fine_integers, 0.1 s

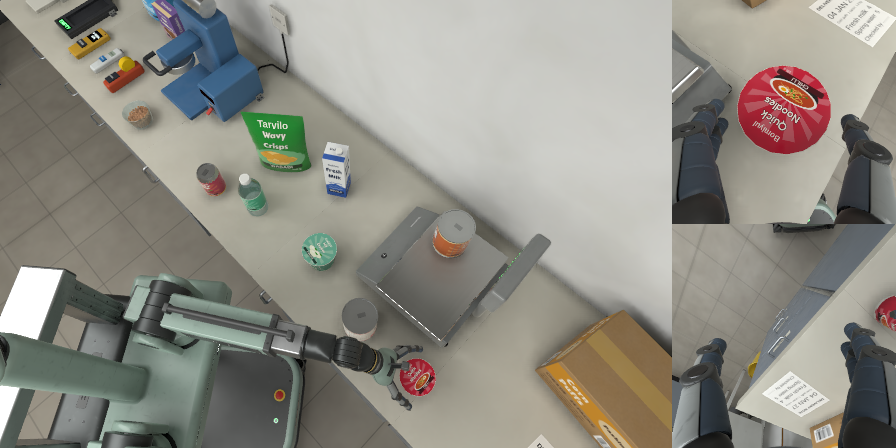R 682 -170 180, 0 0 -100, 0 100 0, 126, tips 0 -75 146, 12 74 147, -12 74 147. L 683 92 106, 68 -8 -73, -11 -99 0, 126, tips 0 74 145, 12 -73 147, -12 -72 147. Camera 565 -48 1338, -9 42 -90, 99 10 -6
68241,-17020,17968,-2,-31412,10,12610,0,-7487,14559,1152,7361,14675,-1151,7361,14675,68252,9239,10626,28827,-1663,11311,12610,0,7421,14545,1152,-7280,14667,-1151,-7230,14659

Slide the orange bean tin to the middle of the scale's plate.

68232,-16999,17976,-2,-31417,10,12610,0,-7487,14560,1151,7360,14675,-1151,7360,14675,65541,10729,13847,28748,-1634,11398,12610,0,7360,14592,1152,-7240,14714,-1152,-7197,14705
